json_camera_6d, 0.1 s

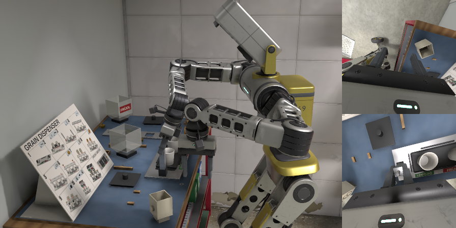R -35 135 1693, -31 87 39, 20 -35 92, 19. L 82 183 1369, 3 94 35, -98 -4 20, 66. Base. Camera 1628, -3 -94 -35
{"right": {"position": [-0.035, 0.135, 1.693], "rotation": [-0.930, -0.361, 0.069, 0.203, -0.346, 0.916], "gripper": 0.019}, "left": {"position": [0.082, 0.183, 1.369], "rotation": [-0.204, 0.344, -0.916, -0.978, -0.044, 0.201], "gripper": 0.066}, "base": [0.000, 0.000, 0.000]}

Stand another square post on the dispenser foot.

{"right": {"position": [-0.035, 0.139, 1.695], "rotation": [-0.930, -0.362, 0.069, 0.202, -0.346, 0.916], "gripper": 0.000}, "left": {"position": [0.082, 0.183, 1.369], "rotation": [-0.204, 0.343, -0.917, -0.979, -0.045, 0.201], "gripper": 0.066}, "base": [0.000, 0.000, 0.000]}
